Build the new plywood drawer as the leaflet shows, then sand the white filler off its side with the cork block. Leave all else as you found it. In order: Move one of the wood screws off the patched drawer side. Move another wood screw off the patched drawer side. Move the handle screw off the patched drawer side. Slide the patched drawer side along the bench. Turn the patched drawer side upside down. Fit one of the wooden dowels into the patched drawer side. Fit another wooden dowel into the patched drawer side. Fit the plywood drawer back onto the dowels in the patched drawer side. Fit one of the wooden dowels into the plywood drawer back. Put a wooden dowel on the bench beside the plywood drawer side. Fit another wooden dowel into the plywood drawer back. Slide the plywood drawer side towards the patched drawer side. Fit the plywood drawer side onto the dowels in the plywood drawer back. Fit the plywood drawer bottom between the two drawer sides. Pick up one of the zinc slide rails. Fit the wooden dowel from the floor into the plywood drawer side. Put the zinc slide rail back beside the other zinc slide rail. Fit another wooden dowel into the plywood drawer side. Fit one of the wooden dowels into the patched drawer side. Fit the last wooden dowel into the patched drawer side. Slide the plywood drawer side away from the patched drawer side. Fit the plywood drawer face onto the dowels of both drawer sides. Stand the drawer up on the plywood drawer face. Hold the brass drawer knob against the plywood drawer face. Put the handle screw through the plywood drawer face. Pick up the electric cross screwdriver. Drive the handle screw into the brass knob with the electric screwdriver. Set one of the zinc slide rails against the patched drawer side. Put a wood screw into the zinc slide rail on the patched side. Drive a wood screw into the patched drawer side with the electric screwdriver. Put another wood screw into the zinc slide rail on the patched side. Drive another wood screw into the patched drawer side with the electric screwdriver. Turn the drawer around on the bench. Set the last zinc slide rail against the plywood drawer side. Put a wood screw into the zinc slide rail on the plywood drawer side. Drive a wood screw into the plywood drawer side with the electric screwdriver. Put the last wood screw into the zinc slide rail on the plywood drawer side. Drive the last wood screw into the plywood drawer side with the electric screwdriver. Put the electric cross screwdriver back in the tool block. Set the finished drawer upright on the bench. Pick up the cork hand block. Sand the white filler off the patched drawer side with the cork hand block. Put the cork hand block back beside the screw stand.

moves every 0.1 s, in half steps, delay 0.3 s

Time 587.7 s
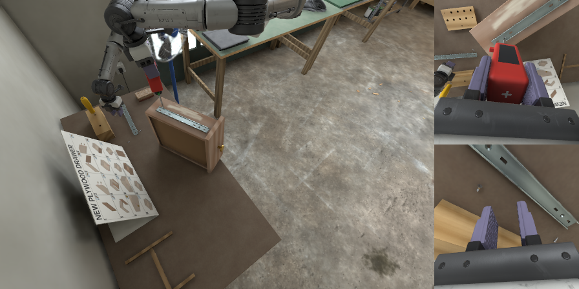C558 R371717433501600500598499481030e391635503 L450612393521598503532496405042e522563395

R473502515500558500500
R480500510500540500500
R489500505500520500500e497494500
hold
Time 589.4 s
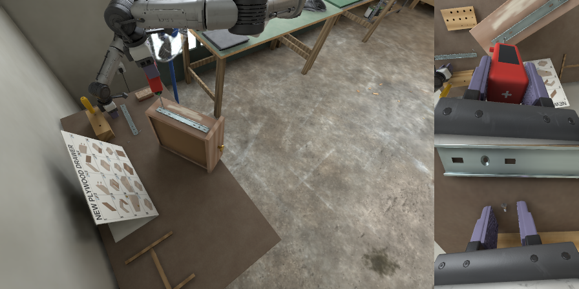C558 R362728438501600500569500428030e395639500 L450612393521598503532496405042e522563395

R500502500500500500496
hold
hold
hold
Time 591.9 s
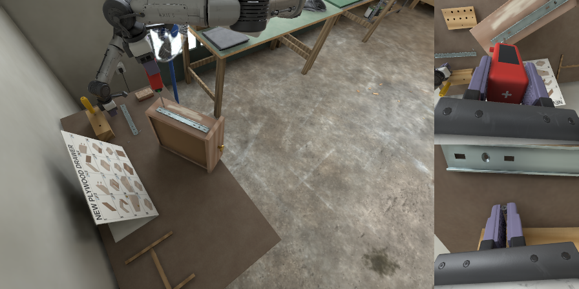C558 R362723437499600500572501431006e393638503 L453608392521598504536496407042e525560394

R562432467499428516500 L590462454497454500500
R562432467499428516500e483468500 L586466454497456500500
R562432467500430517500e484468492 L576476462498462501500
R560430463499430518500 L551500472498476501500
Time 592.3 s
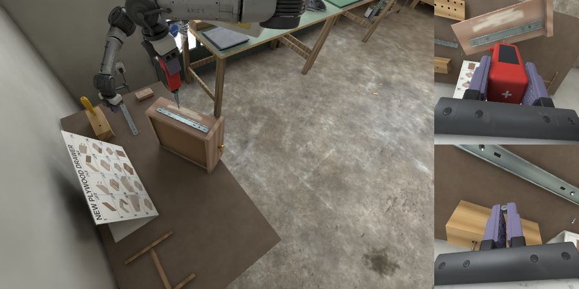C558 R372710433492600498592507460006e388631508 L468600384518598508560496420042e544554387

R563432464500432520500 L525520487500488500500
R562430467498432521500 L508520497
R563428464498432521500
R563428464498432524500
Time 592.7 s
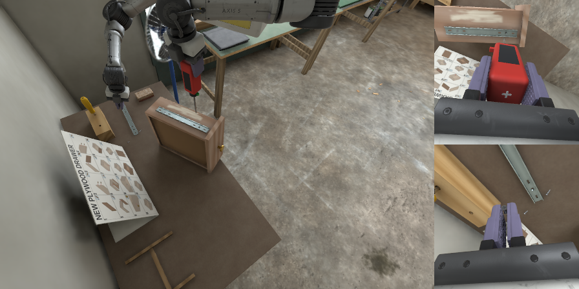C558 R387693424481597488596521518006e385625508 L486595374514598512582495442042e560552383

R566428461497432527500
R566430461496434528500
R568428460494436529500
R568426460494436532500
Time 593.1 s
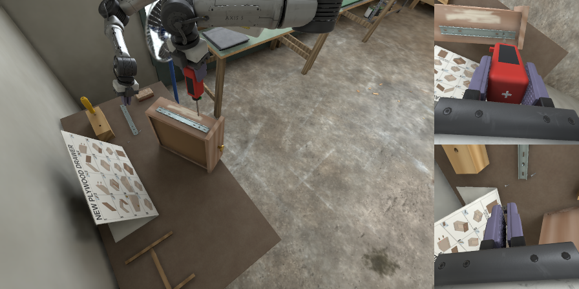C558 R401678417473593475570537561006e383621504 L488598374514598512583495444042e561553383

R570428461492436533500e501472457
R575442457490438534500
R581458455490440537500
R592476450488442538500
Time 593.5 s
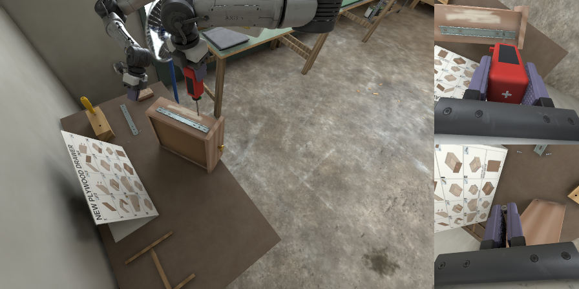C558 R415662409469585457523550583006e384617496 L487598374514598512583495444042e561553383

R597490449485446541500
R598496448484448542500
R600496447482450543500
R600494447482452543500e547498426
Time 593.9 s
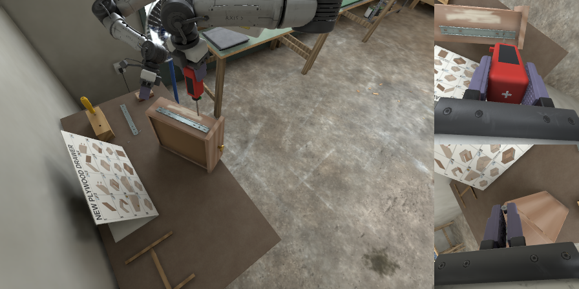C558 R433653399471573438471555578006e387614484 L487598374514598512583495444042e561553383

R599494449480454544500
R599494449477458547500
R600496451476462548500
R602494450474464546500
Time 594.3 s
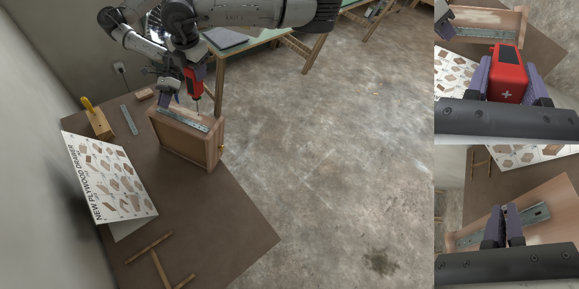C558 R455652388477555420429547552006e396616469 L487598374514598512583495444042e561553383

R598492451473468545500
R579494462477474537500e558490450
R557496473485482526500
R528498487491490514500
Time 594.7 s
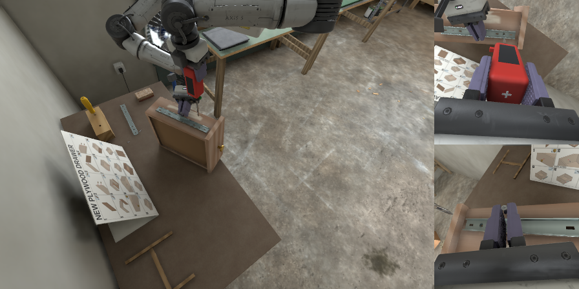C558 R476650377487533407405524521006e410616454 L487598374514598512583495444042e561553383

R509500496
hold
hold
L499500496498498501500
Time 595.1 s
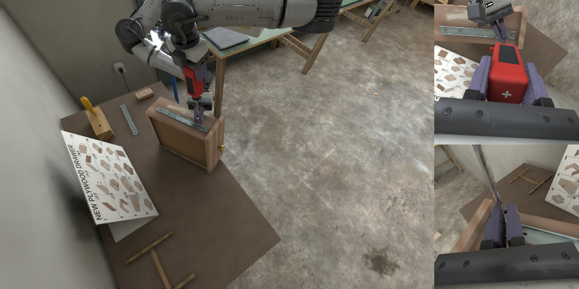C558 R489649371496519402400505505006e419614446 L488598374514598512583495444042e561553383

L498502494498496501500
L498504494500496500500
L498504494499496498500
hold
